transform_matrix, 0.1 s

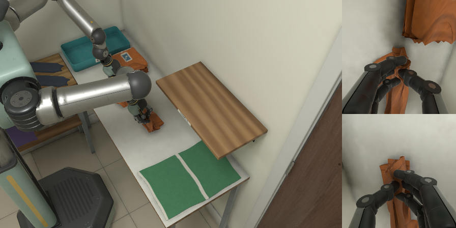R 529 -118 851, 31 -9 -95, -95 1 -31, 0, tips 0 -8 144, 23 0 144, 0 10 148, -23 -2 145. L 538 182 852, 32 0 -95, 95 -1 32, 2, tips 0 7 144, 23 4 144, 0 -13 147, -23 -2 145. Base. Camera 105 -1028 2130, 33 53 -78, 85 -52 1
right matrix: -0.038 -0.951 0.308 0.529 -0.996 0.010 -0.093 -0.118 0.085 -0.310 -0.947 0.851; gripper: 0.000; thumb: 0.000 -0.008 0.144; index: 0.023 0.000 0.144; middle: 0.000 0.010 0.148; ring: -0.023 -0.002 0.145
left matrix: 0.010 0.946 0.325 0.538 1.000 -0.010 -0.002 0.182 0.001 0.325 -0.946 0.852; gripper: 0.002; thumb: 0.000 0.007 0.144; index: 0.023 0.004 0.144; middle: 0.000 -0.013 0.147; ring: -0.023 -0.002 0.145
base: 0.000 0.000 0.000

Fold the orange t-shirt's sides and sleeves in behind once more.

right matrix: -0.041 -0.946 0.321 0.522 -0.997 0.016 -0.081 -0.118 0.072 -0.323 -0.944 0.846; thumb: 0.000 0.001 0.139; index: 0.023 -0.001 0.144; middle: 0.000 0.001 0.144; ring: -0.023 -0.004 0.144
left matrix: 0.009 0.942 0.335 0.532 1.000 -0.010 0.002 0.182 0.005 0.335 -0.942 0.847; gripper: 0.000; thumb: 0.000 -0.002 0.140; index: 0.023 0.005 0.144; middle: 0.000 -0.006 0.144; ring: -0.023 0.001 0.144
